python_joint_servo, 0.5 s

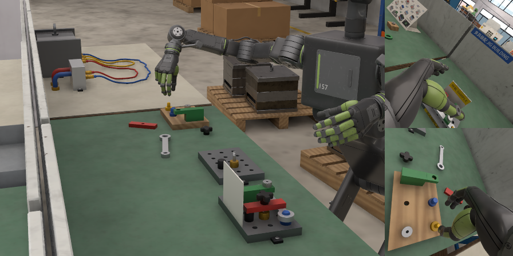R joints 123 112 -102 75 106 -89 -65, 252 -651 108, 1 -2 -100, 86 50 0, 49, tips 15 15 124, 24 79 125, 6 79 125, -10 40 66, -22 39 60. L joints 24 39 9 126 50 -70 84, 516 257 266, 53 -78 -32, -83 -56 -1, 96, tips 15 12 123, 21 -106 124, 4 -106 125, -13 -107 122, -28 -104 102. Torso joints 387. Base. Camera 1610 1066 710, -61 -72 -33, -76 65 -1
right.servo_j([2.151, 1.961, -1.779, 1.311, 1.852, -1.548, -1.131])
right.gripper.move(0.049)
right.move_thumb(0.015, 0.015, 0.124)
right.move_index(0.024, 0.079, 0.125)
right.move_middle(0.006, 0.079, 0.125)
right.move_ring(-0.010, 0.040, 0.066)
right.move_little(-0.022, 0.039, 0.060)
left.servo_j([0.420, 0.684, 0.165, 2.192, 0.876, -1.219, 1.467])
left.gripper.move(0.096)
left.move_thumb(0.015, 0.012, 0.123)
left.move_index(0.021, -0.106, 0.124)
left.move_middle(0.004, -0.106, 0.125)
left.move_ring(-0.013, -0.107, 0.122)
left.move_little(-0.028, -0.104, 0.102)
torso.move(0.387)
base.move(0.000, 0.000, 0.000)

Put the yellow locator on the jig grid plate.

right.servo_j([2.185, 1.928, -1.859, 1.182, 1.872, -1.549, -1.219])
right.move_little(-0.021, 0.039, 0.060)
left.servo_j([0.422, 0.685, 0.165, 2.191, 0.878, -1.220, 1.468])
